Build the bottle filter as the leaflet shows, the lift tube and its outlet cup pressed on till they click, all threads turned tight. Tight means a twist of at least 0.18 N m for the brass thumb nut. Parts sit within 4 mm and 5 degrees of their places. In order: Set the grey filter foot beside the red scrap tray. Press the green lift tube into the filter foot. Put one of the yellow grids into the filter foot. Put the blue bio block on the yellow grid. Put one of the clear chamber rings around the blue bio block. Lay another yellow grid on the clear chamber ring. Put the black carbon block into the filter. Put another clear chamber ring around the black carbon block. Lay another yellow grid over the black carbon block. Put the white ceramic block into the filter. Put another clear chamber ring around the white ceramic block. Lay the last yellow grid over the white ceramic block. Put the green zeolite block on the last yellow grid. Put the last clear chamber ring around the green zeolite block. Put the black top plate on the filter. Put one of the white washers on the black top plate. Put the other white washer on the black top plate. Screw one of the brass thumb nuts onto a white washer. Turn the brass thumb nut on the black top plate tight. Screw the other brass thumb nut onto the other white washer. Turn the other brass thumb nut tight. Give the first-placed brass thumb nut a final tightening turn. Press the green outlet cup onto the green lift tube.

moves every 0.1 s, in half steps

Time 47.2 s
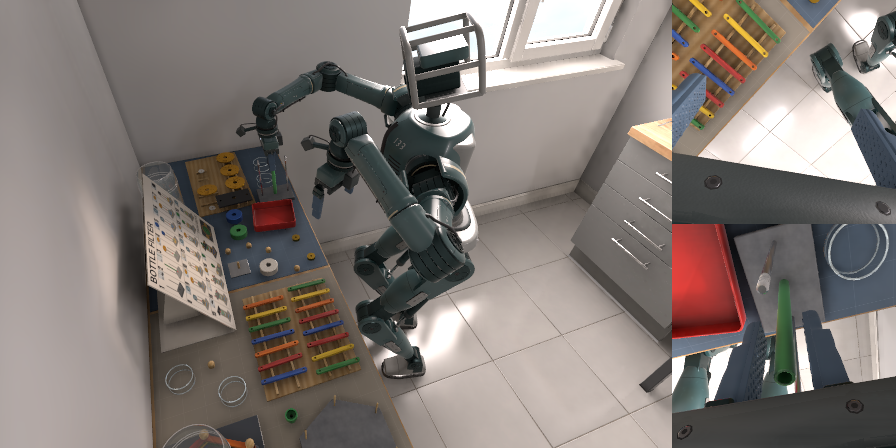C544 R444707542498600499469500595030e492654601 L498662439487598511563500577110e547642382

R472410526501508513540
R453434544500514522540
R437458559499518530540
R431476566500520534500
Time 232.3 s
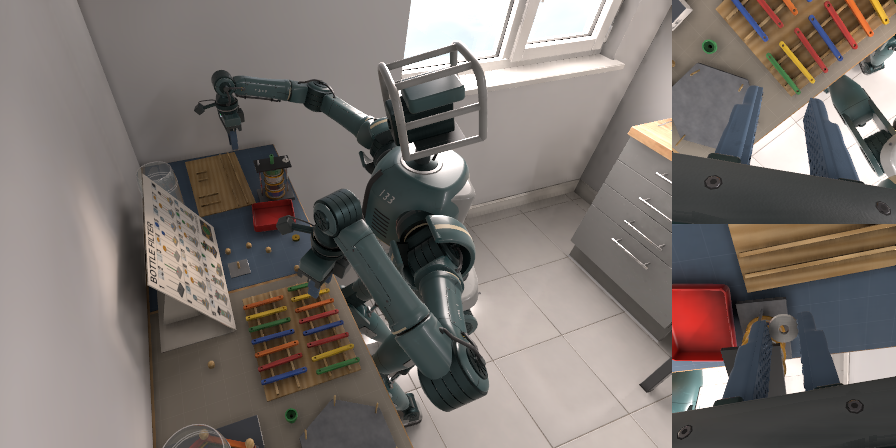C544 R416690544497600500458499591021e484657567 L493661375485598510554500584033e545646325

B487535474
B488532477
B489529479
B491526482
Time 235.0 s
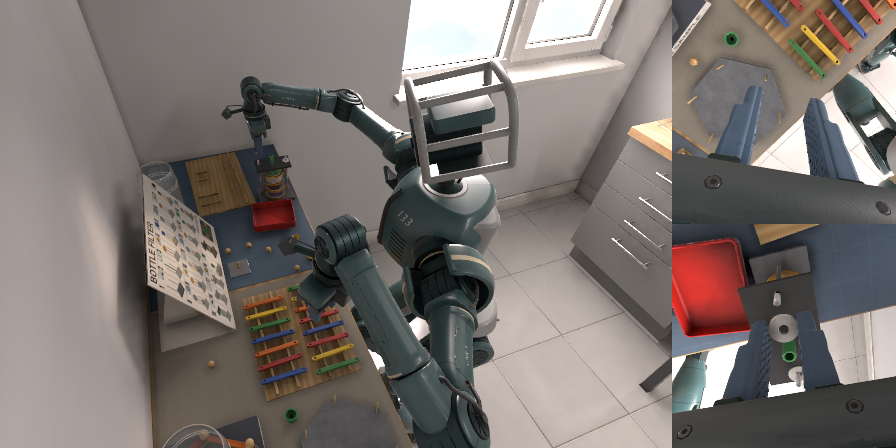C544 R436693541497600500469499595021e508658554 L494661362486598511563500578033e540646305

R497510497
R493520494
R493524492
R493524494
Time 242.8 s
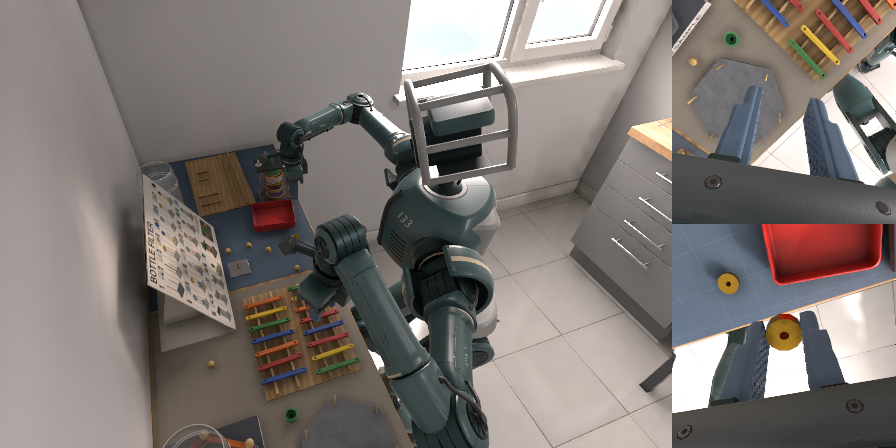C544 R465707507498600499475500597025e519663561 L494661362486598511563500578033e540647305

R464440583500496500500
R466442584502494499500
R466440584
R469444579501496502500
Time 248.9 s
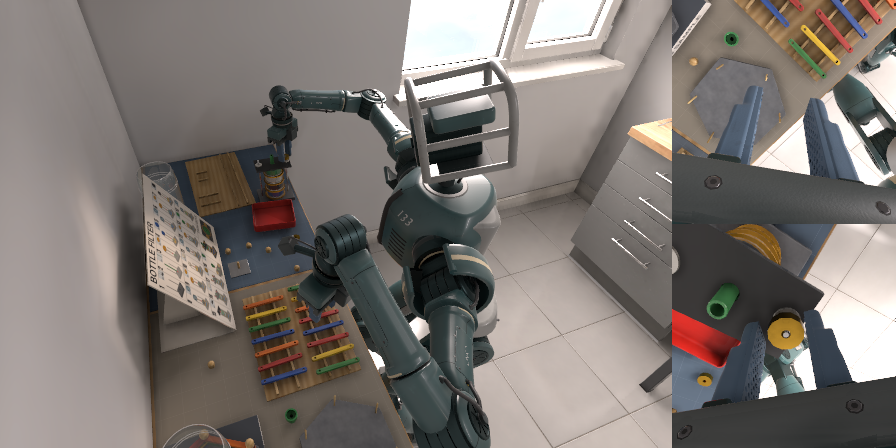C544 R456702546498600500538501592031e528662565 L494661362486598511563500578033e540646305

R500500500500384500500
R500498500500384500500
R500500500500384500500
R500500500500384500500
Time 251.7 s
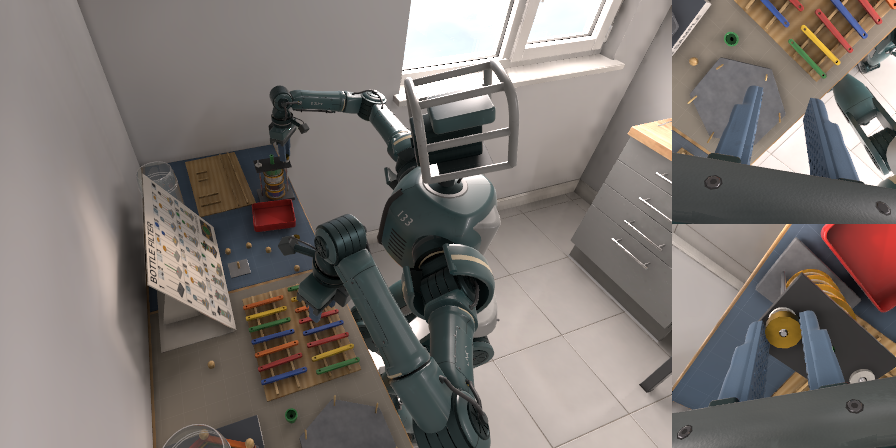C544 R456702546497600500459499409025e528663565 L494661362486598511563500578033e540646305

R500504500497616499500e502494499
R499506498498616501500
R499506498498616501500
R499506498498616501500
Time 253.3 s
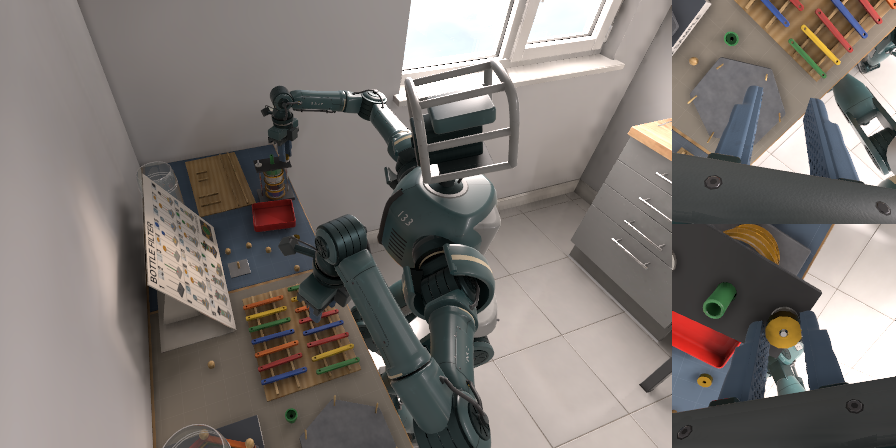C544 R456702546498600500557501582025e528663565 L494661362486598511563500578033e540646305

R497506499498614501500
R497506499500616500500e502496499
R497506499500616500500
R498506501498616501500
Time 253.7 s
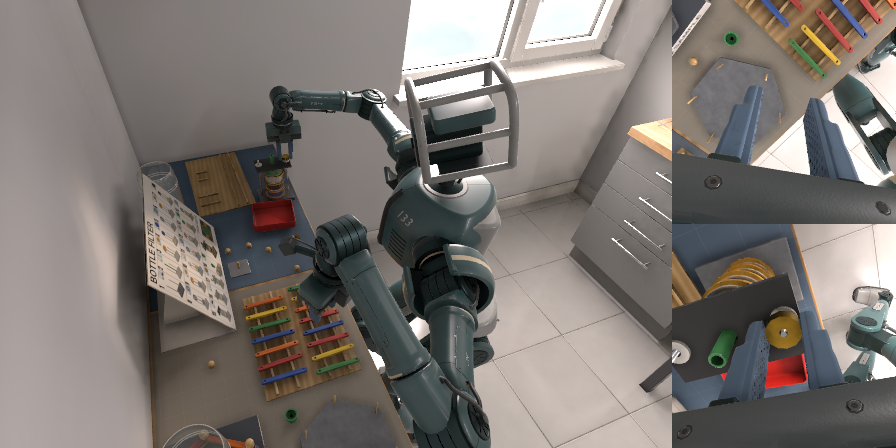C544 R456702546498600500599502513025e528663565 L494661362486598511563500578033e540647305

R498506501498616501500
R498506501498614501500
R498506501500614500500
R500506500500608500500
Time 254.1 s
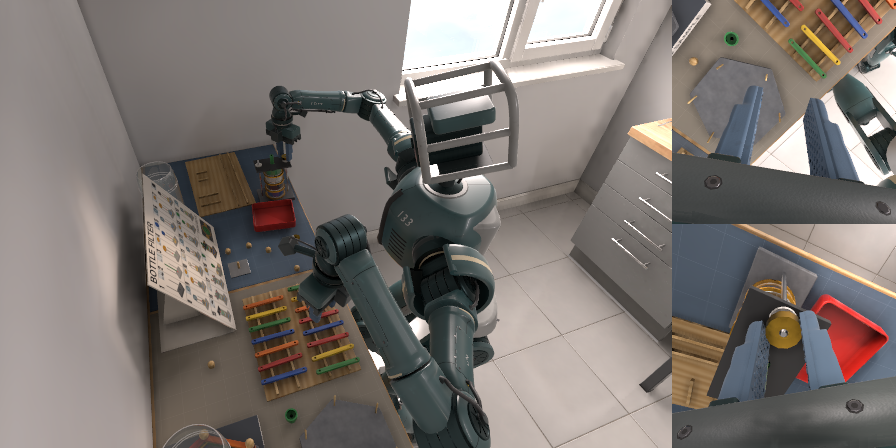C544 R456702546498600500577502436025e528663565 L494661362486598511563500578033e540647305

R500506500500570500500
R500504500500528500500
hold
hold
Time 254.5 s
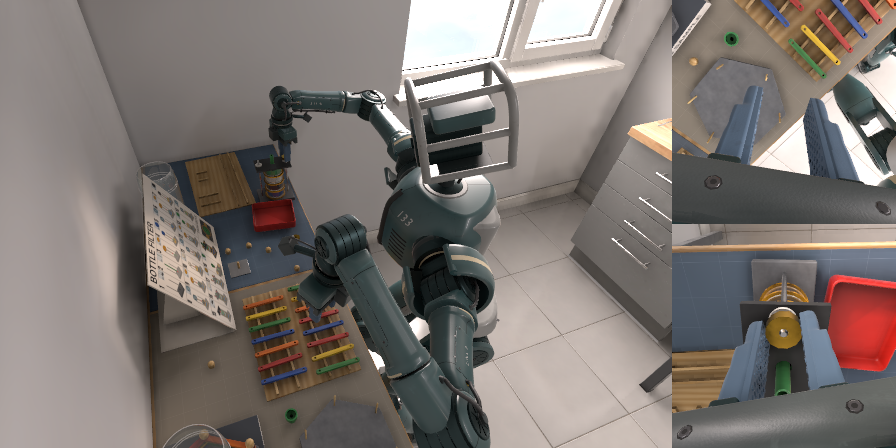C544 R456702546498600500553501415025e528663565 L494661362486598511563500578033e540647305

R500504500500500500510
R500504500500500500506
R500504500
hold
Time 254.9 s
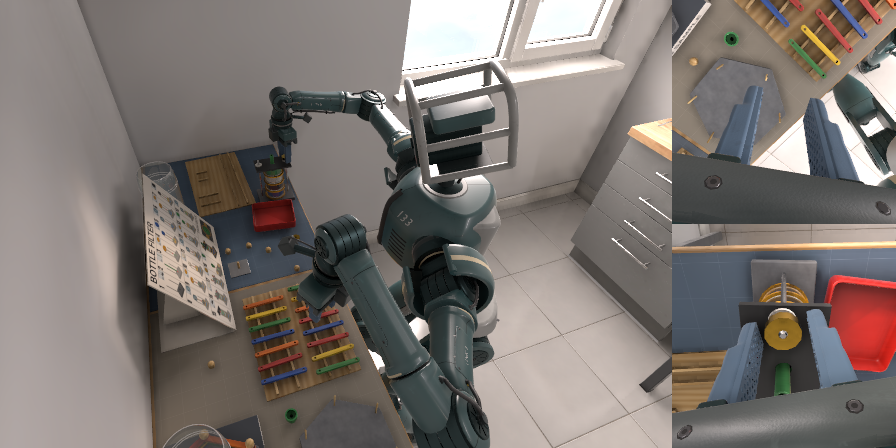C544 R456703546498600500553501415035e528663565 L494661362486598511563500578033e540647305

R500500500500492500500
R500500500500454500500e504492500
R500498500500412500500
R500498500500388500500
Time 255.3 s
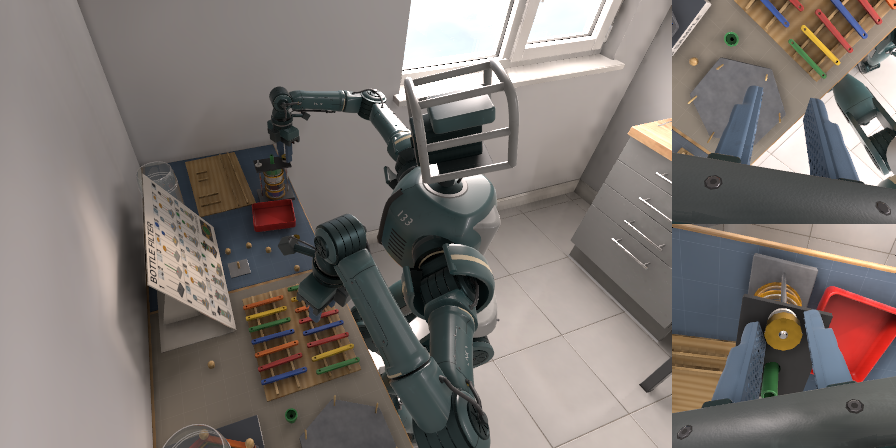C544 R456703546498600500577502436031e529662565 L494661362486598511563500578033e540646305

R500500500500384500500
R500498500500386500500
R501498502500386500500
R501498502502384499500
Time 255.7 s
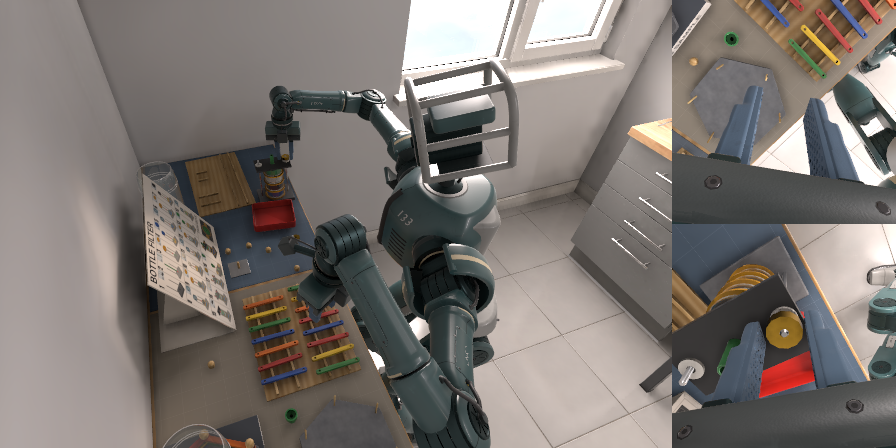C544 R456702546498600499599502513031e528663565 L494661362486598511563500578033e540646305

R500500500503384501500
R499500498500384500500e502494499
R500500500500384500500
R500498500500384500500
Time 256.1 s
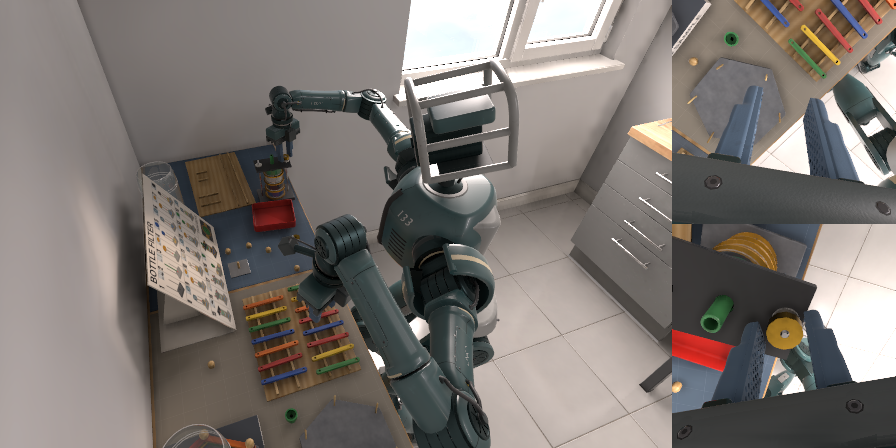C544 R456702546498600500557501582031e528662565 L494661362486598511563500578033e540646305

R500500500500384500500
R500500500500384500500
R500500500500386500500
R500502500500386500500
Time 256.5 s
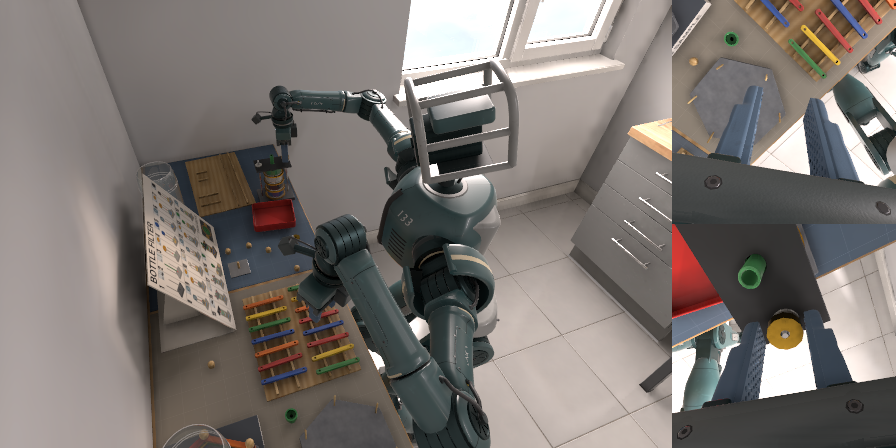C544 R456702546498600500478500597031e528663565 L494661362486598511563500578033e540646305

R500500500500384500500
R500500500502384499500e502494499
R500500500502384499500
R500500500500384500500
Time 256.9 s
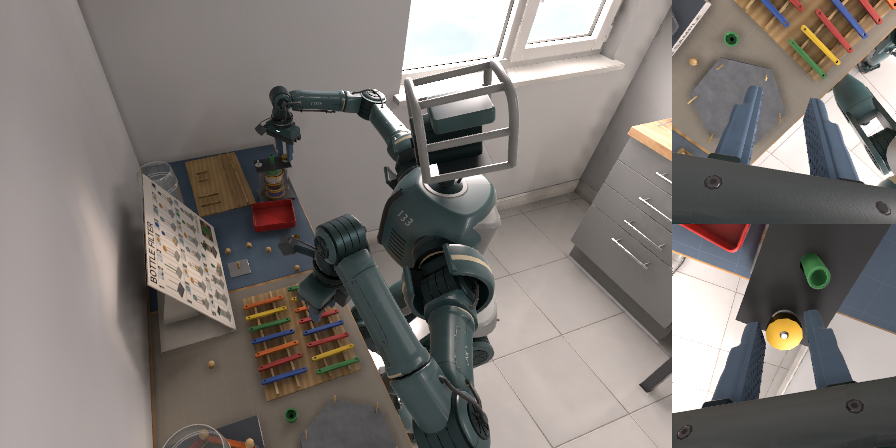C544 R456702546498600500413498549031e528663565 L494661362486598511563500578033e540646305

R500500500500384500500
R500500500500386500500
R500500500500384500500
R500500500500384500500
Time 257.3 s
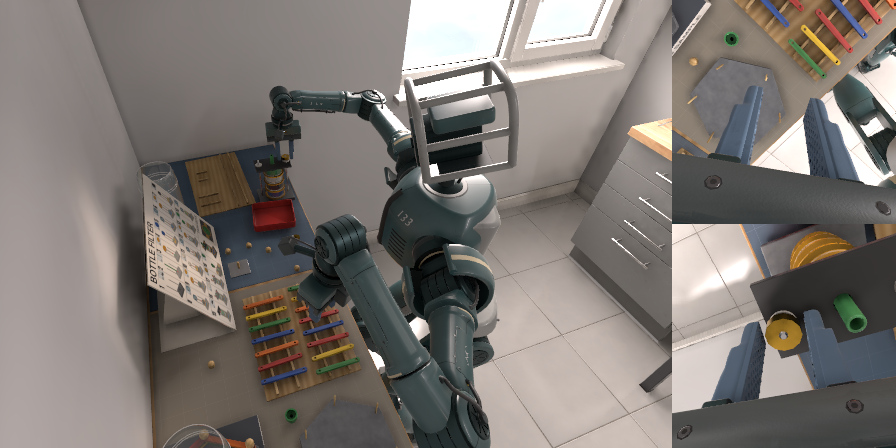C544 R456702546498600500405498469031e528663565 L494661362486598511563500578033e540646305

R501500502500384500500
R500500500500384500500e502494499
R500500500502384499500
R500500500502384499500
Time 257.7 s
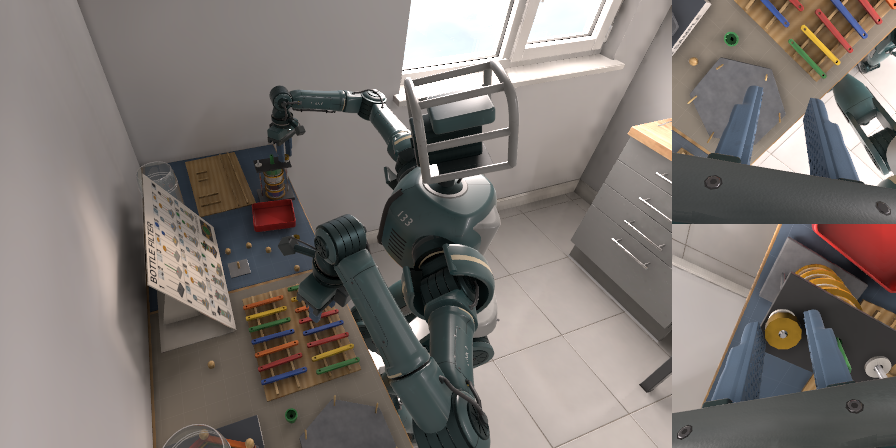C544 R456702546498600500459499409031e529663565 L494661362486598511563500578033e540647305

R500500500500392500500
R500500500500430500500
R500500500500472500500
hold
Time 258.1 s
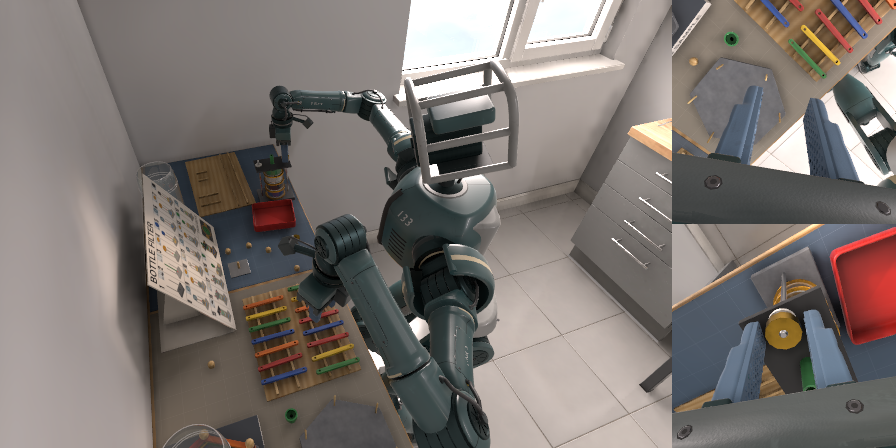C544 R456702546498600500510500400031e528663565 L494661362486598511563500578033e540647305

R500500500500500500469
hold
hold
hold
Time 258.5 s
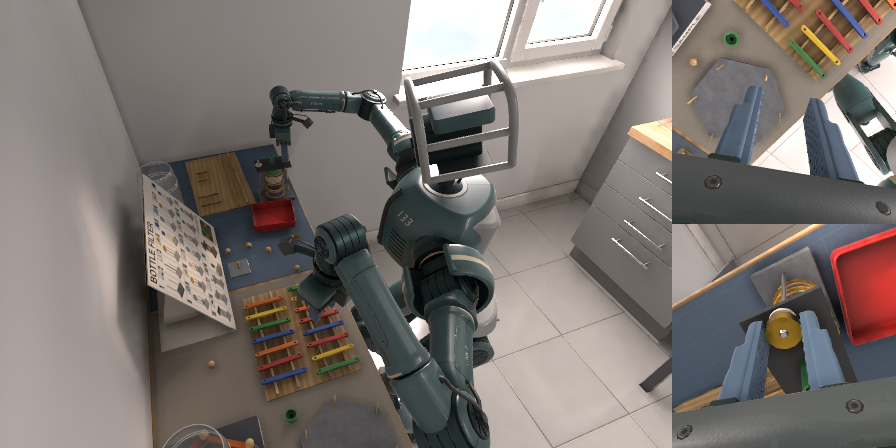C544 R456702546498600500510500400025e528663565 L494661362486598511563500578033e540647305

R500500500500508500500
R500502500500546500500
R500502500500588500500
R500502500500610500500
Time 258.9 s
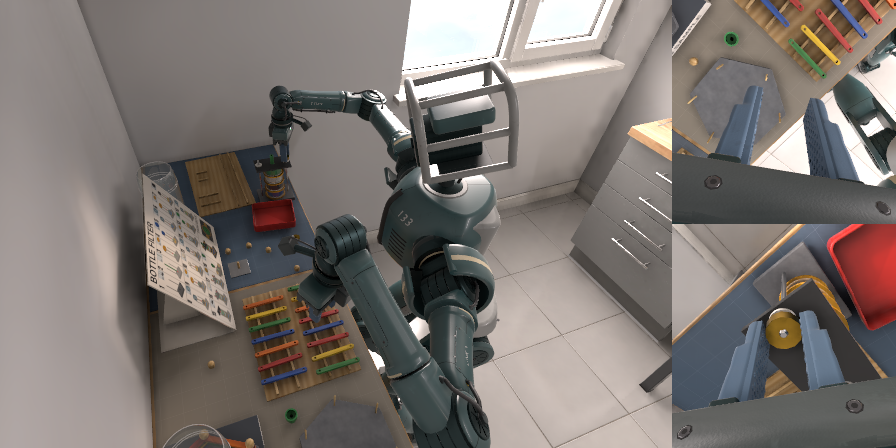C544 R456702546498600500479499402025e528663565 L494661362486598511563500578033e540647305

R500504500500616500500
R499504498498614501500e502492499
R499506498498616501500
R499506498498616501500
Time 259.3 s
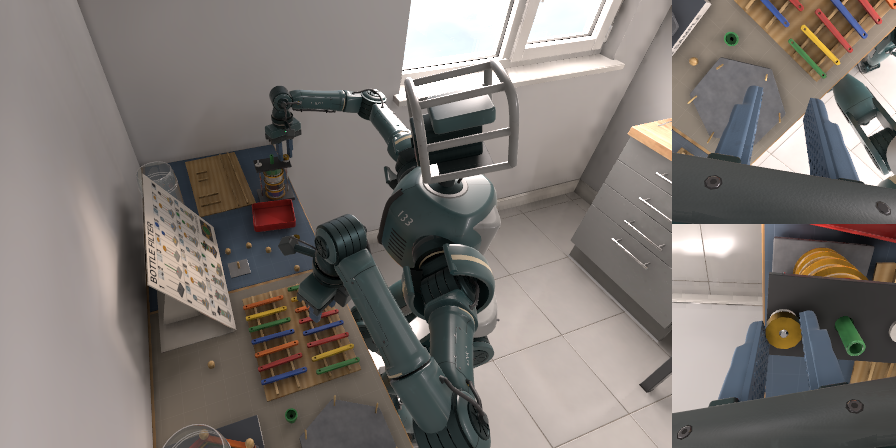C544 R456702547498600500413498450025e528662565 L494661362486598511563500578033e540646305

R499506498498614501500
R499506498498614501500
R499506498498616501500
R499506498498616501500
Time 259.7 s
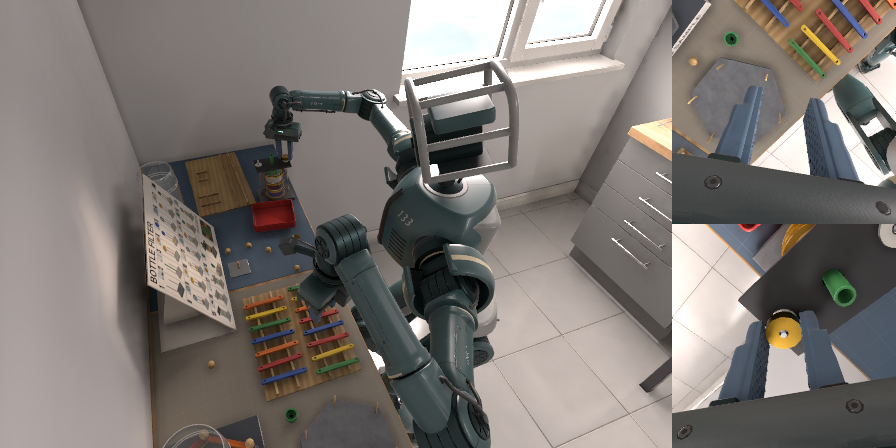C544 R456702547498600500405498530025e528663565 L494661362486598511563500578033e540646305

R499506498500616500500
R499506498500616500500
R499506498498616501500
R499506498498614501500e502492499
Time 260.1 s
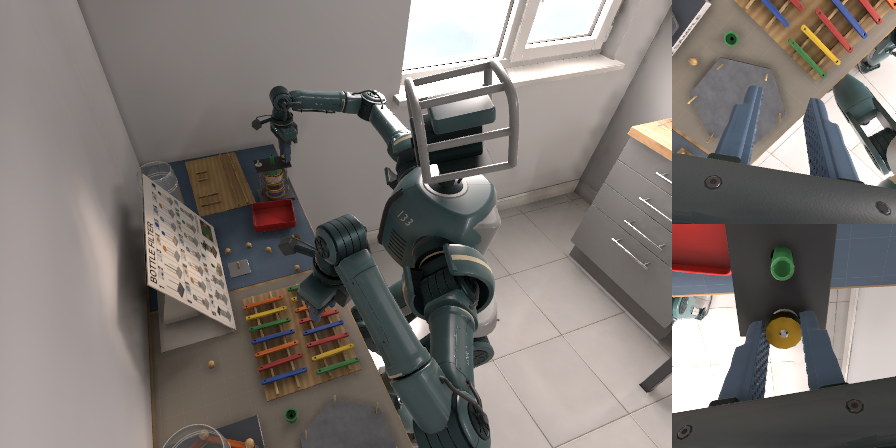C544 R456703547498600500458499591025e528663565 L494661362486598511563500578033e540646305

R499506498500614500500
R499506498500616500500
R499506498500616500500
R499506498498616501500
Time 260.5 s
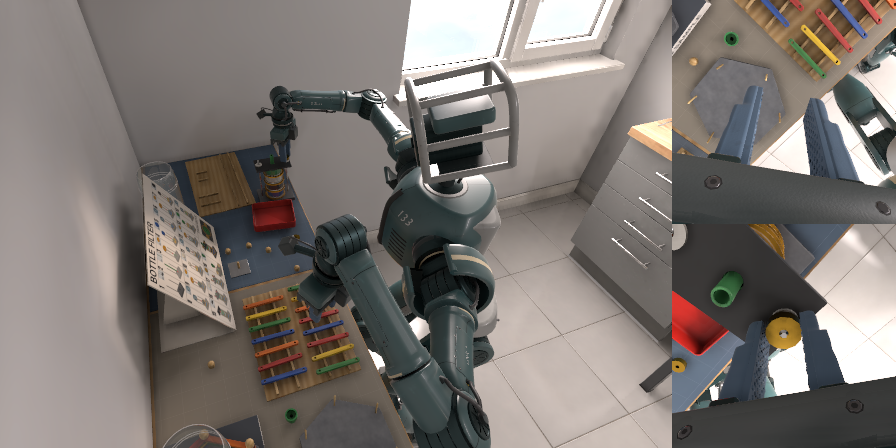C544 R456703546498600500538501592025e528663565 L494661362486598511563500578033e540646305

R499506498498616501500
R500506500498616501500
R500506500500616500500
R500506500500616500500
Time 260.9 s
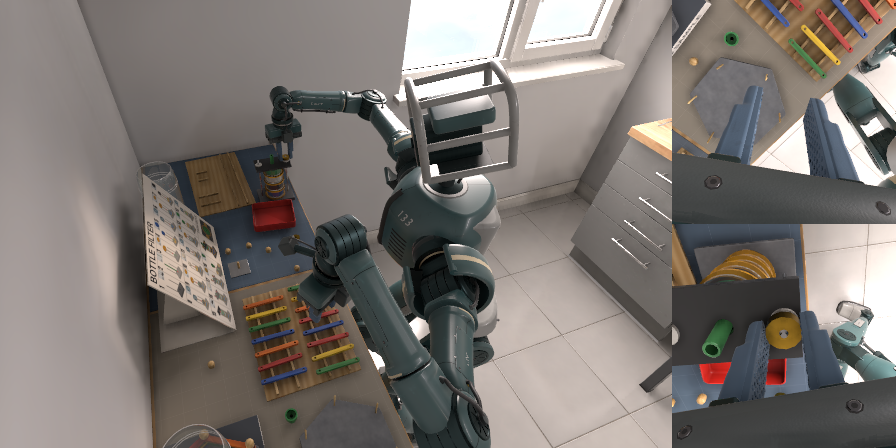C544 R456703546498600500594502534025e528663565 L494661362486598511563500578033e540646305

R500506500498616501500e504496500
R500506500498616501500
R500506500498618501500
R500506500500616500500
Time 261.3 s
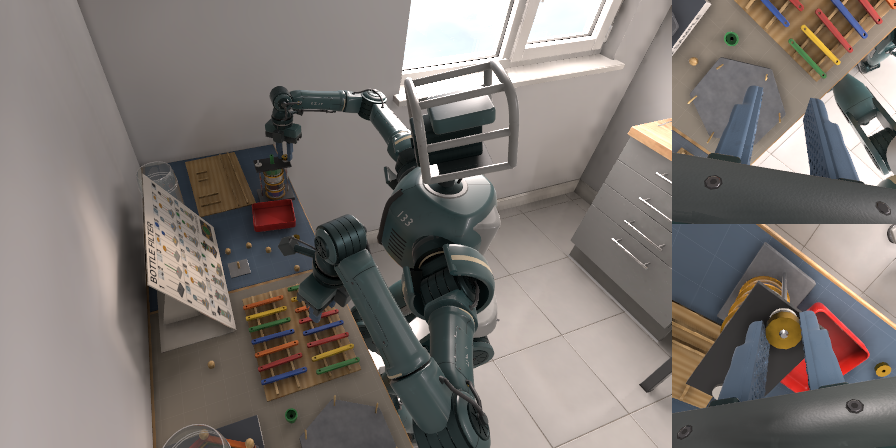C544 R456703546497600500589502454025e529663566 L494661362486598511563500578033e540647305

R500506500500608500500
R500506500500570500500
hold
hold
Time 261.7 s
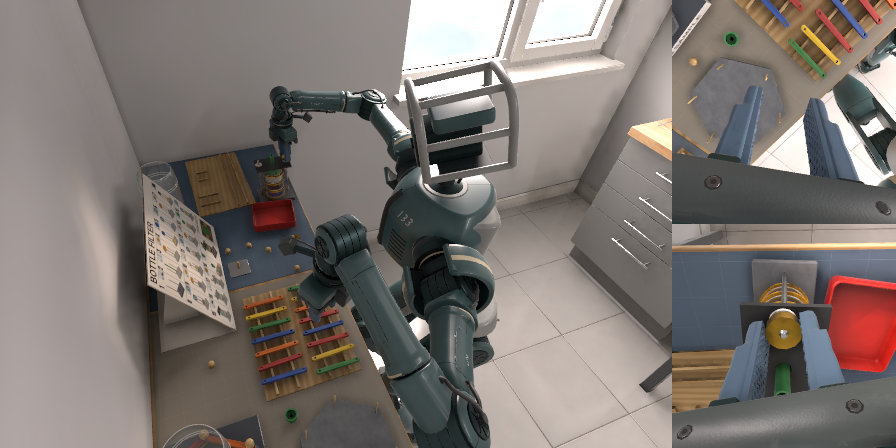C544 R456703546497600500554502416025e528663565 L494661362486598511563500578033e540647305

hold
R500504500500500500510
R500504500500500500506
hold
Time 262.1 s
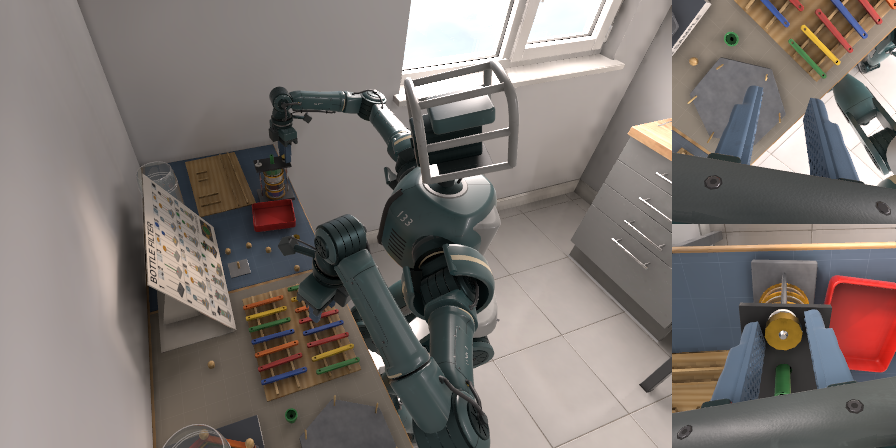C544 R456703546498600500553501415031e528663565 L494661362486598511563500578033e540647305

R500502500
R500500500500474500500
R500500500500430500500
R500498500500398500500
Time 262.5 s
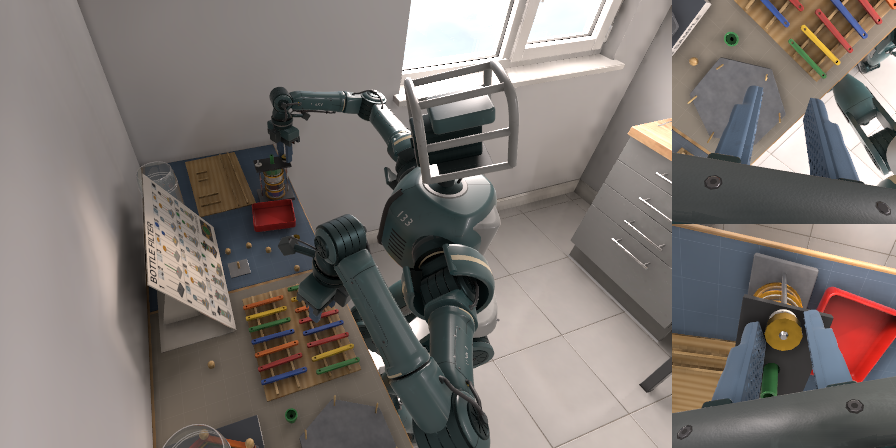C544 R456703546498600500577502436031e529663566 L494661362486598511563500578033e540647305

R500498500500388500500e502492499
R500496500500384500500
R500496500500384500500
R500500500502384499500
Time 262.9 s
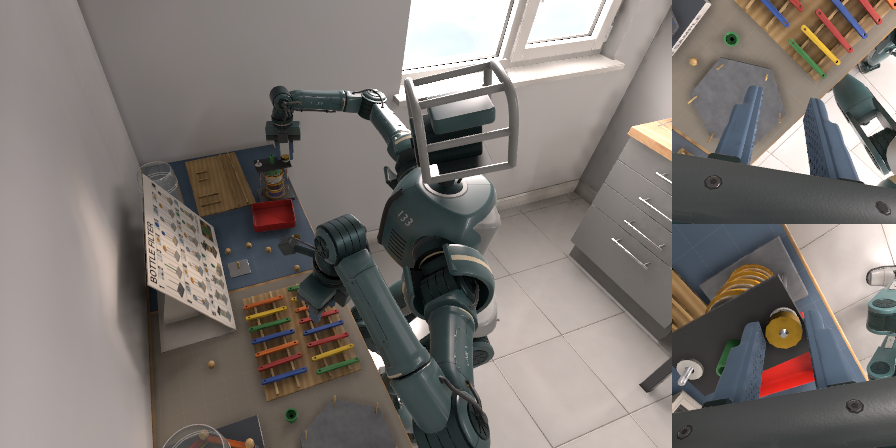C544 R456703546498600499599502514031e529662565 L494661362486598511563500578033e540646305

R500500500502386499500
R500500500500386500500
R500500500500386500500
R500502500500384500500
